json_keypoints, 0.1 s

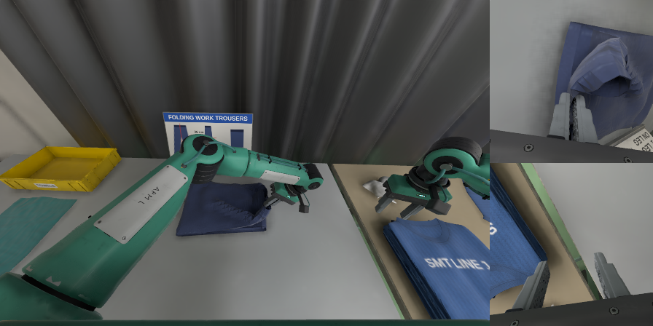R 402 -436 198, 0 0 -100, 33 94 0, 55. L 525 -97 52, -1 61 -79, -1 79 61, 6. Base. Head 0 42. Camera 138 -4 631, 74 0 -67, 0 -100 0
{"right": {"points": [402.9, -436.3, 318.1, 390.1, -471.6, 198.2, 414.7, -400.8, 198.1]}, "left": {"points": [525.8, -170.1, 147.2, 524.9, -86.7, 59.9, 525.0, -106.9, 44.4]}, "base": [0.0, 0.0, 0.000], "head": [-0.001, 0.733]}

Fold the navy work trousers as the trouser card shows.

{"right": {"points": [402.9, -436.4, 318.1, 390.0, -471.7, 198.2, 414.6, -400.9, 198.1]}, "left": {"points": [525.8, -171.2, 146.3, 524.9, -87.4, 59.3, 525.1, -108.5, 43.1]}}
